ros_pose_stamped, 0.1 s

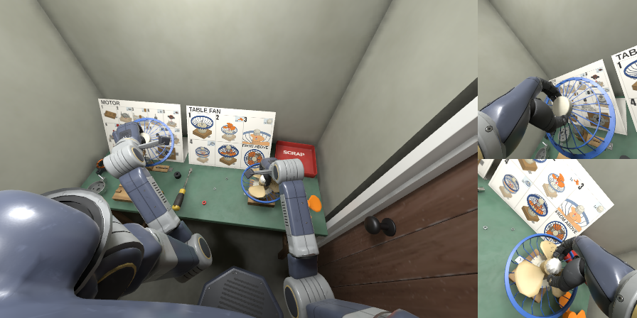R 497 31 146, -1 0 -100, 92 38 -1, 40, tips 15 19 124, 24 74 125, 7 74 125, -10 40 65, -22 39 58. L 437 499 291, 42 34 -84, -57 -62 -54, 38, tips 17 -20 124, 23 -74 125, 7 -72 125, -10 -43 56, -22 -42 51. Base. Camera 105 23 739, 60 18 -78, 29 -96 0
right_pose: {position: {x: 0.4972, y: 0.0306, z: 0.1455}, orientation: {x: -0.556, y: -0.831, z: 0.000, w: 0.005}}
right_gripper: {position: 0.0399}
right_thumb: {thumb_x: 0.0153, thumb_y: 0.0194, thumb_z: 0.1242}
right_index: {index_x: 0.0239, index_y: 0.0741, index_z: 0.1253}
right_middle: {middle_x: 0.0065, middle_y: 0.0744, middle_z: 0.1252}
right_ring: {ring_x: -0.0101, ring_y: 0.0400, ring_z: 0.0647}
right_little: {little_x: -0.0217, little_y: 0.0392, little_z: 0.0584}
left_pose: {position: {x: 0.4365, y: 0.4988, z: 0.2907}, orientation: {x: -0.889, y: 0.360, z: -0.137, w: 0.248}}
left_gripper: {position: 0.0377}
left_thumb: {thumb_x: 0.0170, thumb_y: -0.0199, thumb_z: 0.1243}
left_index: {index_x: 0.0231, index_y: -0.0737, index_z: 0.1252}
left_middle: {middle_x: 0.0069, middle_y: -0.0715, middle_z: 0.1255}
left_ring: {ring_x: -0.0103, ring_y: -0.0427, ring_z: 0.0560}
left_little: {little_x: -0.0220, little_y: -0.0420, little_z: 0.0507}
base: {forward: 0.0000, left: 0.0000, turn_left: 0.000}

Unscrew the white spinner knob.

right_pose: {position: {x: 0.4970, y: 0.0319, z: 0.1449}, orientation: {x: -0.732, y: -0.681, z: 0.003, w: 0.002}}
right_gripper: {position: 0.0401}
right_thumb: {thumb_x: 0.0152, thumb_y: 0.0195, thumb_z: 0.1242}
right_index: {index_x: 0.0236, index_y: 0.0747, index_z: 0.1252}
right_middle: {middle_x: 0.0065, middle_y: 0.0744, middle_z: 0.1251}
right_ring: {ring_x: -0.0101, ring_y: 0.0400, ring_z: 0.0655}
right_little: {little_x: -0.0207, little_y: 0.0392, little_z: 0.0594}
left_pose: {position: {x: 0.4367, y: 0.4988, z: 0.2908}, orientation: {x: -0.889, y: 0.360, z: -0.138, w: 0.248}}
left_gripper: {position: 0.0223}
left_thumb: {thumb_x: 0.0214, thumb_y: -0.0632, thumb_z: 0.1072}
left_index: {index_x: 0.0204, index_y: -0.0498, index_z: 0.1175}
left_middle: {middle_x: 0.0060, middle_y: -0.0507, middle_z: 0.1175}
left_ring: {ring_x: -0.0104, ring_y: -0.0430, ring_z: 0.0559}
left_little: {little_x: -0.0215, little_y: -0.0416, little_z: 0.0509}
